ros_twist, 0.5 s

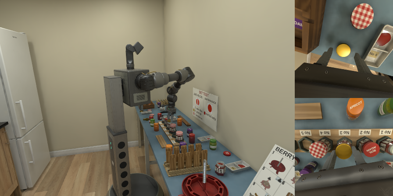R 396 -51 110, -13 1 -99, 9 100 0, 48. L 432 661 39, 0 0 -100, -19 -98 0, 68. Base. Camera -492 -1348 692, 44 87 -22, 89 -46 -5

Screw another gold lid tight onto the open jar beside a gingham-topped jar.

right_twist: {linear: {x: 0.000, y: 0.004, z: -0.023}, angular: {x: 0.00, y: 0.00, z: 0.00}}
right_gripper: {position: 0.036}
left_twist: {linear: {x: -0.001, y: 0.002, z: -0.043}, angular: {x: 0.00, y: 0.00, z: 0.00}}
left_gripper: {position: 0.068}
cmd_vel: {linear: {x: 0.000, y: 0.000}, angular: {z: 0.000}}
